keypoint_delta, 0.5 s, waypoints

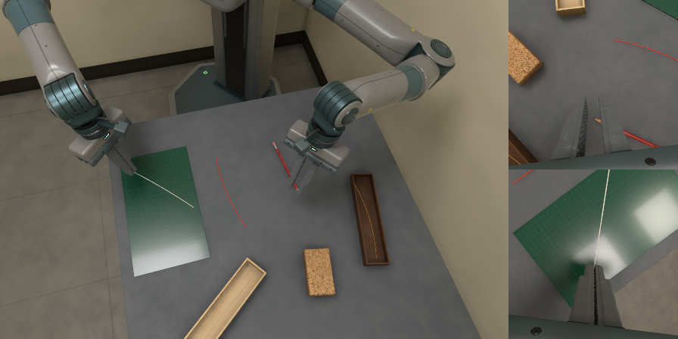R -275 822 387, 18 98 -10, -50 0 -87, 1. L 139 807 342, -18 95 -26, -82 0 57, 17. Camera 1700, 4 90 43, 100 -4 0

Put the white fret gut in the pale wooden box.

R486488501498500527513500513 L418497524456484510437484491
